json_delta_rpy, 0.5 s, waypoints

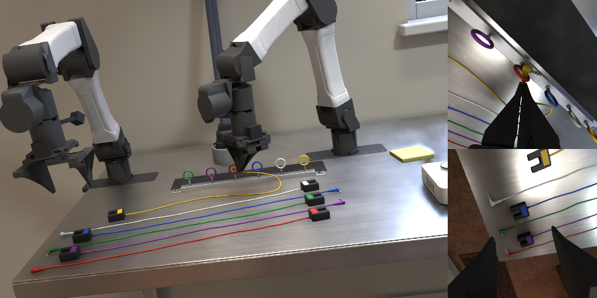R 401 -292 118, 1 4 -100, -3 100 4, 75. L 211 32 47, 0 -1 -100, -54 84 -1, 3. Camera 1329 103 419, -96 -9 -28, -5 99 -15

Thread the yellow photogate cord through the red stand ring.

{"right": {"position": {"x": 0.0, "y": 0.1, "z": 0.0}}, "left": {"position": {"x": -2.0, "y": -13.1, "z": -6.9}, "rotation": {"roll": -2.3, "pitch": 4.5, "yaw": -25.3}, "grip": 0.02}}
